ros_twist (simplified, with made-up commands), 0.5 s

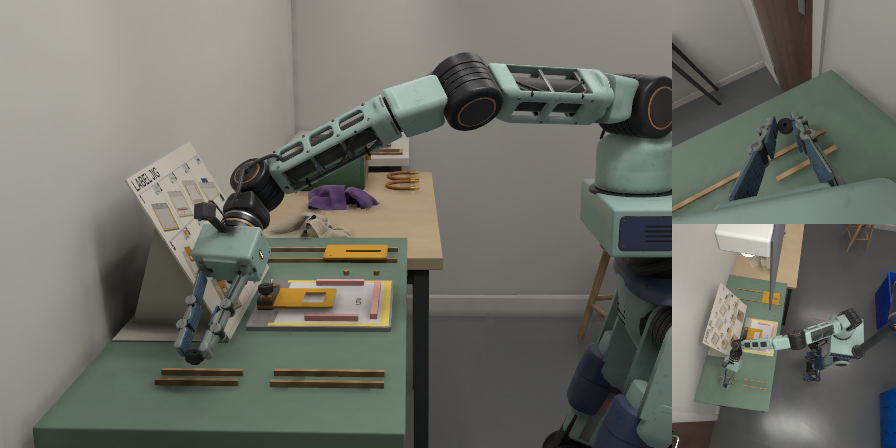R 714 428 72, 21 75 -63, 96 -26 1, 25. Base. Camera 424 1607 514, 8 -97 -23, -100 -7 -2

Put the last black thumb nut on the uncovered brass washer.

twist: {linear: {x: -0.001, y: -0.020, z: 0.005}, angular: {x: 0.00, y: 0.00, z: -0.06}}
gripper: {position: 0.000}
cmd_vel: {linear: {x: 0.000, y: 0.000}, angular: {z: 0.000}}
